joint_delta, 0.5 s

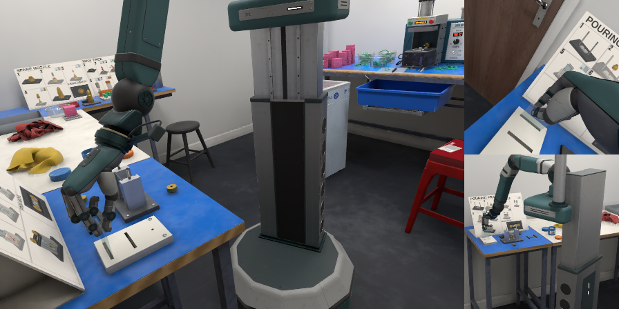R joints 8 79 76 -18 15, 720 -75 875, 15 13 -98, 93 -34 9, 0, tips 16 38 124, 17 53 125, 6 44 72. Torso joints 858. Base. Camera 969 345 1164, -80 -46 -39, -46 88 -10

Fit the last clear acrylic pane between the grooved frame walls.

R502465533503502501t501510496i501491497m500500495 B500500500
